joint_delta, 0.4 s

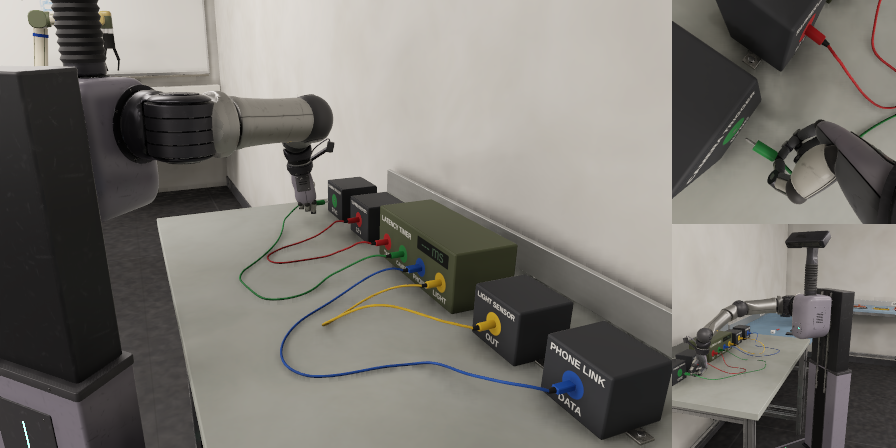R joints 88 22 72 63 88 66 14, 637 -87 858, 66 27 -70, -58 -41 -70, 0, tips 14 30 90, 16 44 92, 6 38 53, -8 35 47. Torso joints 784. Base. Camera -582 -709 1292, 86 39 -33, 41 -91 -1

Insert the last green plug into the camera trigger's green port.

R494494504457509498465501t501511494i501490494m500500500r500500500 B500500500
